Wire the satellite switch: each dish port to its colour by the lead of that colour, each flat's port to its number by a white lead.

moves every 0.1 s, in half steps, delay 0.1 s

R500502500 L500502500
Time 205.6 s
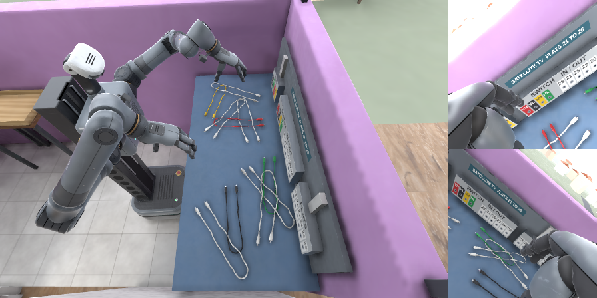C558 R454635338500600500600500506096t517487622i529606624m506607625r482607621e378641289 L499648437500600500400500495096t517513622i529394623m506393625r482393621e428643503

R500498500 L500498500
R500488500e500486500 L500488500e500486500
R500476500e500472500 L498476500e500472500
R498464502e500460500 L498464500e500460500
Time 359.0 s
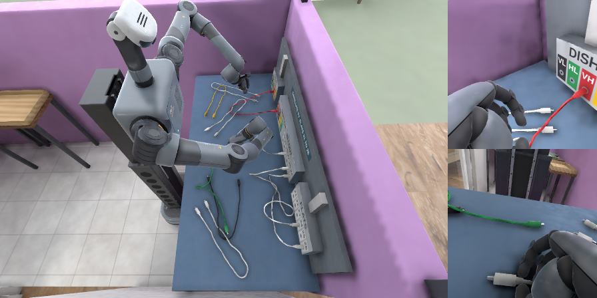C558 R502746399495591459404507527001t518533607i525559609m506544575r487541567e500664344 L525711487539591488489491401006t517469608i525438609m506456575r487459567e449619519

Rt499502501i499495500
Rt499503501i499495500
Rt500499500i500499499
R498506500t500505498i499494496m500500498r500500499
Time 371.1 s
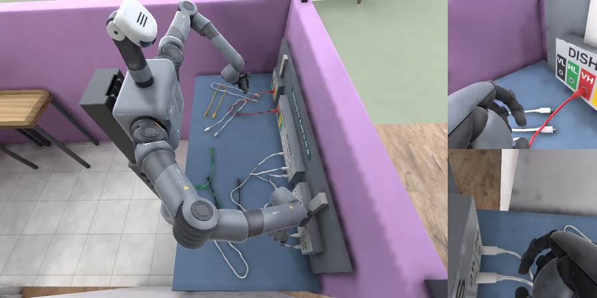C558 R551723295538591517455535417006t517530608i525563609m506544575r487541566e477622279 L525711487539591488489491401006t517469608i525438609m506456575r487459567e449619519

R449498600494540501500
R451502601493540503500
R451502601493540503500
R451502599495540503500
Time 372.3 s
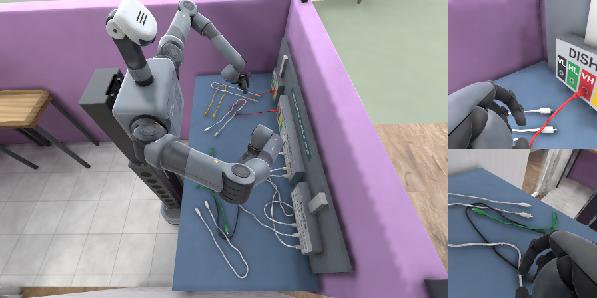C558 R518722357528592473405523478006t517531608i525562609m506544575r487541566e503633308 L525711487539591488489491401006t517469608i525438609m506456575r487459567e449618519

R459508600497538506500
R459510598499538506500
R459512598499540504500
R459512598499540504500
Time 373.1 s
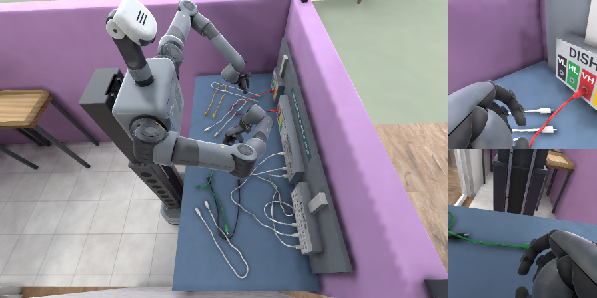C558 R499725399500592460407515534006t517531608i525562609m506544575r487541566e506649335 L525711487539591488489491401006t517469608i525438609m506456575r487459567e449619519

R462516597503540505500
R462520595503540505500
R464522595503542505500
R464526595503542505500
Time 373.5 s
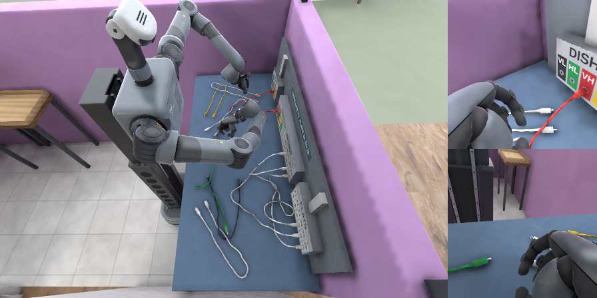C558 R489728421484591463421511560006t517531608i525562609m506544575r487541566e504656346 L525711487539591488489491401006t517469608i525438609m506456575r487459567e449619519

R468530584503536505500
R477534561504524503500
R485530536
hold
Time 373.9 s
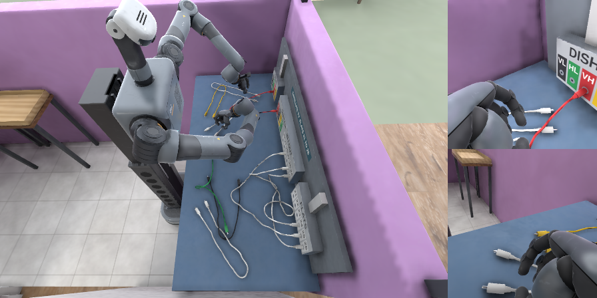C558 R482733439471591469438507578006t517531608i525562609m506544575r487541566e499663355 L525711488539591488489491401006t517469608i525438609m506456575r487459567e449619519

R500506502
hold
hold
hold
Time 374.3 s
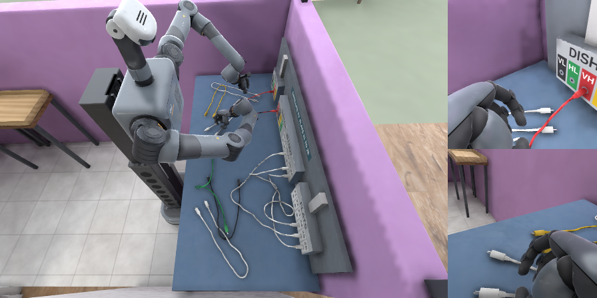C558 R481735441472591470439507579006t517531608i525562609m506544575r487541566e498664357 L525711487539591488489491401006t517469608i525438609m506456575r487459567e449619519

R490516488
R480532476
R480546476
R487550483500498500500
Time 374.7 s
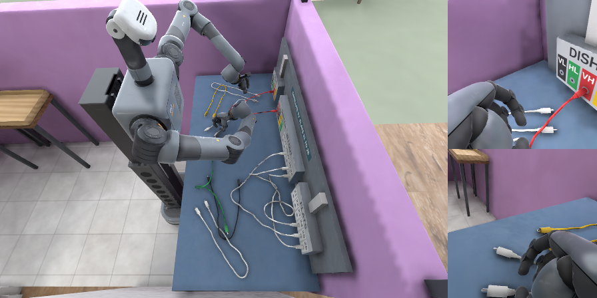C558 R478739438472591470439507579006t517531608i525562609m506544575r487541566e498665354 L525711488539591488489491401006t517469608i525438609m506456575r487459567e449619519

R493540493
R498526498
R500512500
hold
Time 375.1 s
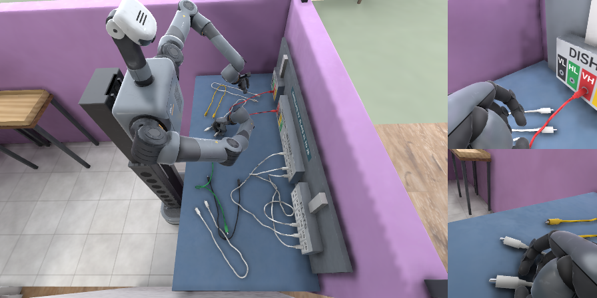C558 R477746436472591470438507578006t518530607i525562609m506544575r487541566e495669354 L525711487539591488489491401006t517469608i525438609m506456575r487459567e449619519

hold
hold
Rt499503501i500495500
hold
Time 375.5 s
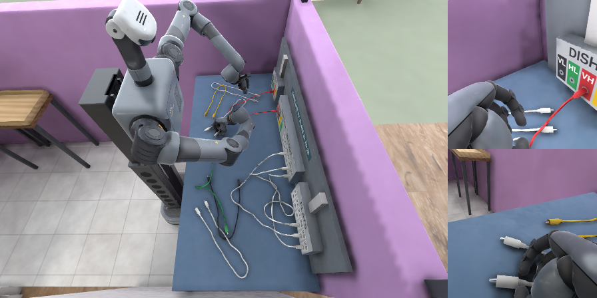C558 R477746436472591470438507578006t518530607i525562609m506544575r487541566e495669354 L525711487539591488489491401006t517469608i525438609m506456575r487459567e449619519

hold
Rt499503500i500495500
Rt499502501
Rt499502501i500495500
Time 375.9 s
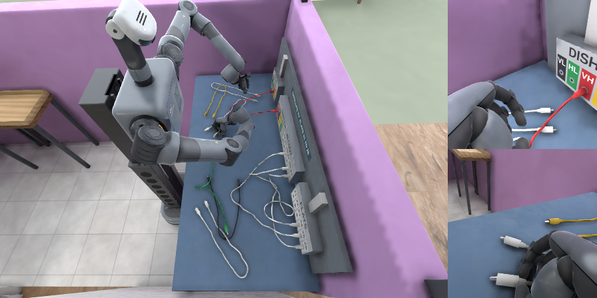C558 R478746436472591470438507579000t518533607i525555609m506544575r487541566e495669354 L525711487539591488489491401006t517469608i525438609m506456575r487459567e449619519

Rt500504499i500496498m500500499
Rt500509496i499491494m500500497r500500497
Rt501514494i499488491
R500508500t502514494i499487491m500500497r500500497
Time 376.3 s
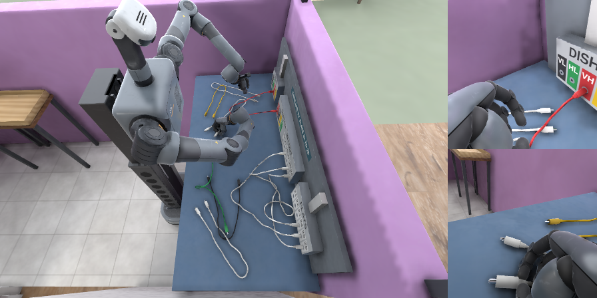C558 R477746436472591470438507578000t518535606i525553608m506544573r487541565e495669354 L525711487539591488489491401006t517469608i525438609m506456575r487459567e449619519

R500496500t502513495m500500497r500500497
R502474500i499487492m500500497
R518448499499494496500t503511496i499488493m500500497r500500497
R546428494496484487500t502507498i499492496m500500497r500500497
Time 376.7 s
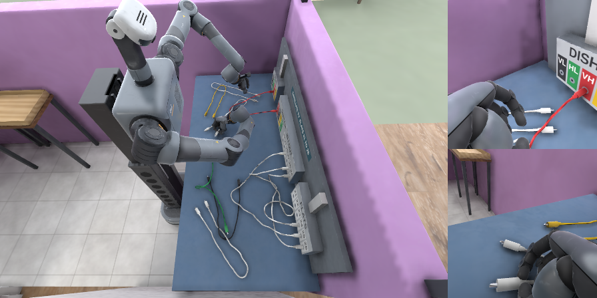C558 R478742436473591470438507578000t516536606i524552608m506544569r487541561e496668354 L525711488539591488489491401006t517469608i525438609m506456575r487459567e449619519

R568428486494470477500t503508497i499491495m500500497
R582440476493452470500t503511496i499489493m500500497r500501498
R587452467496440469500t503512495i499488492m500500497r500501498
R589462458499436471500t504514494i499486491m500501498
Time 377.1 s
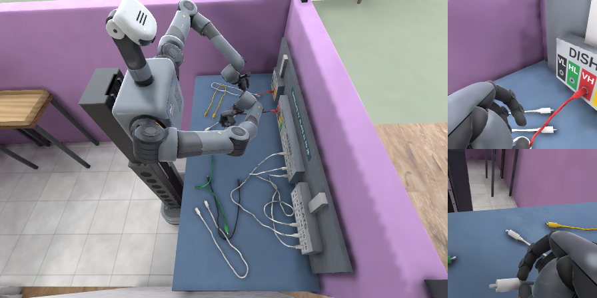C558 R494728432499593463422523558000t516536607i524552609m506544565r487541558e503654356 L525711487539591488489491401006t517469608i525438609m506456575r487459567e449619519

R587470447502432476500t504514493i499485490m500501498r500501499
R585478438504430480500t504514493
R582484430505430487500t505514493
R579488425503430492500
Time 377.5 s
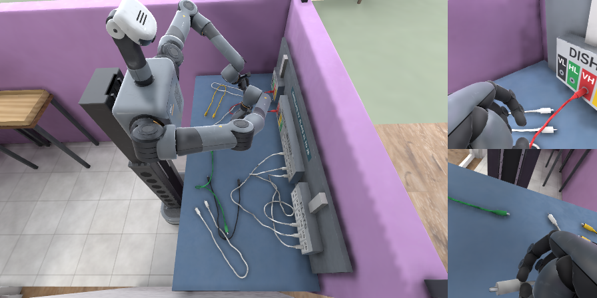C558 R514722421532591474408537515000t514537606i524551609m506545563r486542557e506642355 L525711487539591488489491401006t517469608i525438609m506456575r487459567e449619519

R576492420501428496500t505513494i499488491
R573498416498428498500t505514494i499487491
R565502410494430501500t505515493i499486490
R562506406489430502500t505513494i499487492
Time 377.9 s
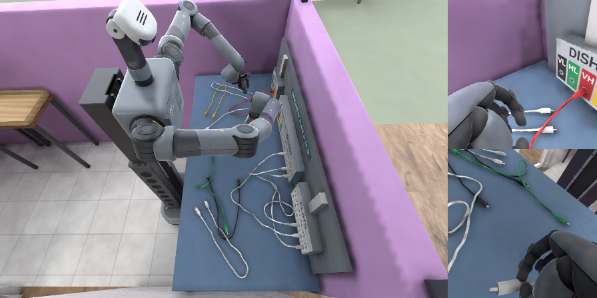C558 R531721404543590495414539466000t514537607i524551609m506545563r486542557e509636344 L525711488539591488489491401006t517469608i525438609m506456575r487459567e449619519

R558514405488432500500t505511495i499488493
R555522402484434497500t504508496i499491494m500500502r500500501
R546528415486448497500t504506498i500494496m500499503r500500502
R535532441490470498500t504504499i500495497m500499504r500499503
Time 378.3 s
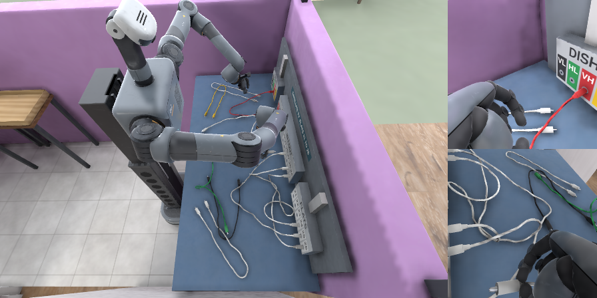C558 R543724384543590508442534426000t514537607i524551609m506545564r486542557e509631333 L525711487539591488489491401006t517469608i525438609m506456575r487459567e449619519

R522528468494486499500m500499504r500499504
R508514487t503505498m500500503r500499503
Rm500500502
Rt503506497
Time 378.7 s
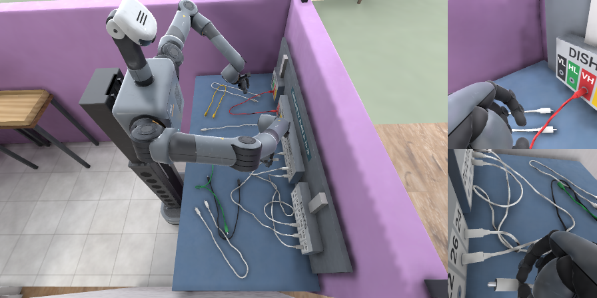C558 R548728378542590509449532420000t515536608i524551610m506544569r487541561e509631329 L525711487539591488489491401006t517469608i525438609m506456575r487459567e449619519

Rt503507497i500494496m500500499r500500499
R513504498497494504500i500493495m500500497r500501498
R535506496494484513500t503508496r500500497
R539510497493484515500
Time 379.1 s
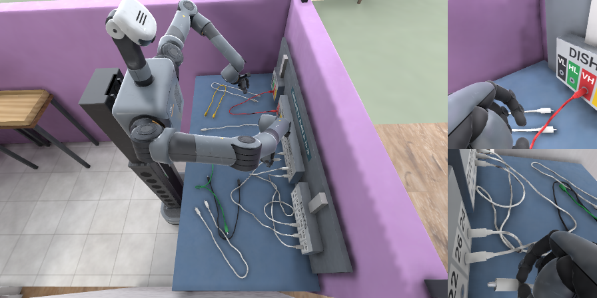C558 R549728377540591509451530418000t515536608i524551610m506544567r487542560e509631330 L524711487539591488489491401006t517469608i525438609m506456575r487459567e449619519

R525516498497490508500t503509496i499492495m500501498r500501498
R508518499i499491494m500501498r500501498
R500512498i499492495m500501498
hold
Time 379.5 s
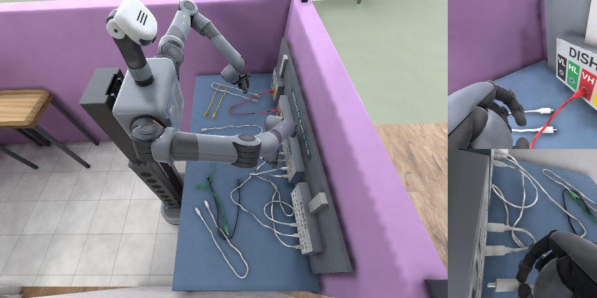C558 R554731377534593509455525414000t515536608i524551610m506545565r487542557e509635334 L525711488539591488489491401006t517469608i525438609m506456575r487459567e449619519

R500504500m500500499r500501499
hold
hold
hold
